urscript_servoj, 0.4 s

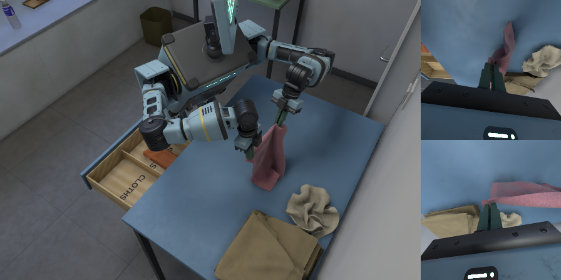R joints 138 31 -84 93 -82 97 -138, 556 -132 995, 14 5 -99, -36 93 0, 2. L joints 126 30 -67 103 99 -91 -6, 499 55 1002, 9 -38 -92, 99 16 3, 5. Torso joints 309. Base. Camera 1080 -635 1962, -53 34 -77, 56 83 -3
servoj([2.4171, 0.5379, -1.4605, 1.6149, -1.4335, 1.6934, -2.4159]) # right
rq_move(249) # right
servoj([2.2049, 0.5304, -1.1677, 1.8016, 1.7327, -1.5806, -0.1044]) # left
rq_move(244) # left
set_torso([0.309])
set_base([0.000, 0.000, 0.0000])

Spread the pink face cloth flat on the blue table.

servoj([2.4853, 0.4805, -1.4141, 1.5603, -1.3898, 1.7536, -2.3858]) # right
rq_move(253) # right
servoj([2.2912, 0.5462, -1.1220, 1.7884, 1.8005, -1.6848, -0.0743]) # left
rq_move(255) # left
set_base([0.000, 0.000, 0.0002])
